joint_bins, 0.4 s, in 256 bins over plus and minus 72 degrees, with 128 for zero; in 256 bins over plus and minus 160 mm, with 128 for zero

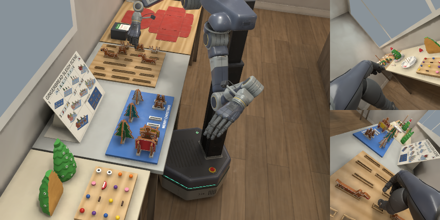R joints 89 82 -114 91 122 -55 -83, 369 -352 935, -1 1 -100, 39 92 1, 11, tips 14 28 125, 15 65 126, 6 43 74, -10 40 66, -21 39 60. L joints 91 44 2 92 50 -89 -37, 234 697 1169, 39 27 -88, -73 -49 -48, 96, tips 15 12 123, 21 -106 124, 4 -106 125, -13 -107 122, -28 -104 102. Torso joints 675. Base. Camera 694 1597 2128, -20 -72 -66, -97 22 6

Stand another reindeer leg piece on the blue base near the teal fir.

134 125 132 101 135 106 100 29 128 128 128 128 128 128 128 128 128 128 128 128 128 128 128 128 128 128 128 128 128 128 255 128 128 128 128 128 128 128 128 128 128 128 128 128 128 128 128 128 128 128
